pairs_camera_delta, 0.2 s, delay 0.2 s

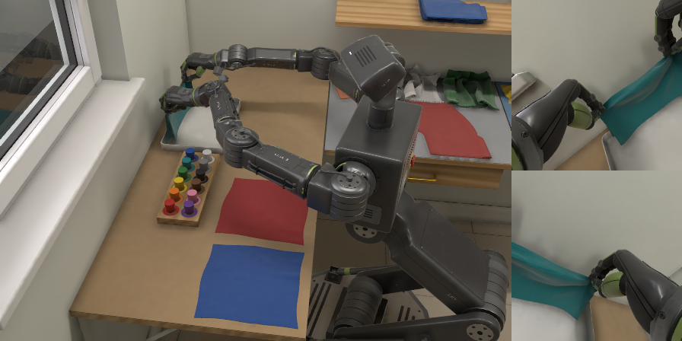R -243 -323 2044, -48 58 66, -81 -59 -6, 0, tips 16 49 121, 24 53 124, 6 53 124, -10 43 56, -22 42 51. L -277 -196 1889, -43 55 72, 82 58 4, 0, tips 13 -47 120, 23 -45 124, 5 -58 123, -10 -43 56, -22 -42 51. Base. Camera 1141, -1 -78 -62

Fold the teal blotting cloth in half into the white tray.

R: position x=+16 y=+13 z=+8 rotation rx=-0.1 ry=+0.3 rz=-0.4 thumb thumb_x=+2 thumb_y=+15 thumb_z=-9 index index_x=-3 index_y=-10 index_z=-5 middle middle_x=-2 middle_y=-9 middle_z=-6 ring ring_x=+0 ring_y=+0 ring_z=+0 little little_x=+0 little_y=+0 little_z=+0 | L: position x=+15 y=+14 z=+7 rotation rx=+0.0 ry=-0.5 rz=-0.2 thumb thumb_x=+5 thumb_y=-15 thumb_z=-7 index index_x=-4 index_y=+12 index_z=-6 middle middle_x=+1 middle_y=+8 middle_z=-4 ring ring_x=+0 ring_y=+0 ring_z=+0 little little_x=+0 little_y=+0 little_z=+0 | base forward=+0 left=+0 turn_left=+0.0
